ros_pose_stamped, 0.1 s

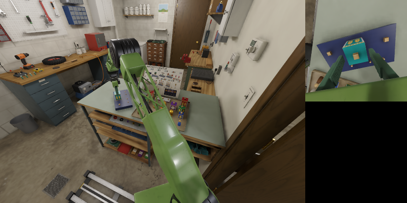R 983 286 104, 0 0 -100, 100 8 0, 70. Base. Head -14 38. Camera 24 173 691, 77 -20 -61, -25 -97 0
pose: {position: {x: 0.9831, y: 0.2855, z: 0.1038}, orientation: {x: 0.677, y: 0.736, z: 0.001, w: 0.000}}
gripper: {position: 0.0704}
base: {forward: 0.0000, left: 0.0000, turn_left: 0.000}
head: {pan: -0.250, tilt: 0.661}

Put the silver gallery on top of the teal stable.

pose: {position: {x: 0.9775, y: 0.2617, z: 0.1402}, orientation: {x: 0.690, y: 0.724, z: 0.001, w: 0.000}}
base: {forward: 0.0001, left: 0.0000, turn_left: 0.000}
head: {pan: -0.252, tilt: 0.660}
